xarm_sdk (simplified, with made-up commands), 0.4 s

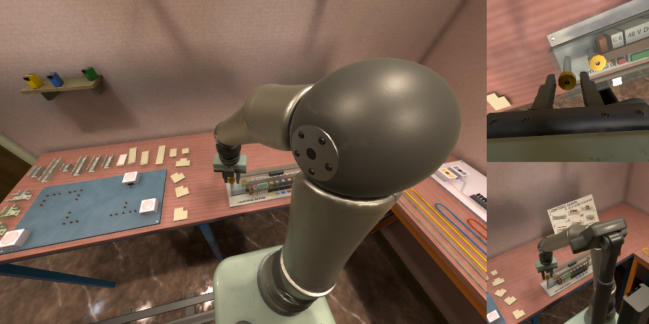R 374 105 115, 0 0 -100, -26 -97 0, 35. Base. Head -12 49. Camera 9 134 632, 65 -13 -75, -20 -98 0
arm.set_servo_cartesian([373.9, 105.0, 115.0, 179.9, -0.2, -15.0])
arm.set_gripper_position(271)
base.move(0.0, 0.0, 0.0)
head.move(-11.5, 48.7)

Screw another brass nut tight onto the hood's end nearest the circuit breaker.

arm.set_servo_cartesian([374.2, 105.1, 115.0, 179.9, -0.2, -14.9])
arm.set_gripper_position(0)
